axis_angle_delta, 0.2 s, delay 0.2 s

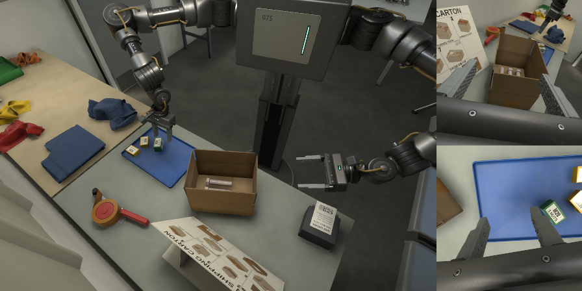R 464 -383 211, 19 -6 -98, -3 -100 5, 59. L 502 191 322, 25 -93 -26, -97 -26 0, 90. Base. Camera 945 132 941, -56 -29 -78, -41 91 -4

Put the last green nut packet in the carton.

right position: -4.5 -9.5 -6.7; rotation: -0.03 0.35 0.94 25.4; gripper: 6.2
left position: 0.0 0.1 -0.1
base: 0.0 0.0 0.0
